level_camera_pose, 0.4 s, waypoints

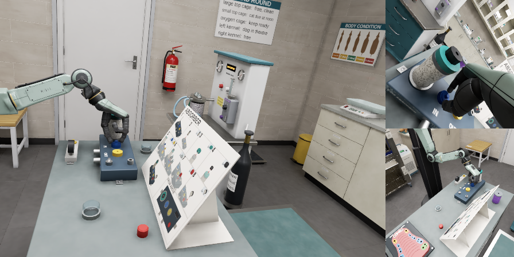R -244 445 1012, 12 97 -22, 93 -3 37, 11, tips 19 34 149, 20 78 150, 8 51 88, -13 48 79. Base. Camera 524, 5 33 94, 99 -15 0
R439611503512597478593497537011t500500500i500500500m500500500r500500500 B500500500

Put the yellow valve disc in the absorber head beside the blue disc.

R437596503511597480592497538011t501500500m500501501
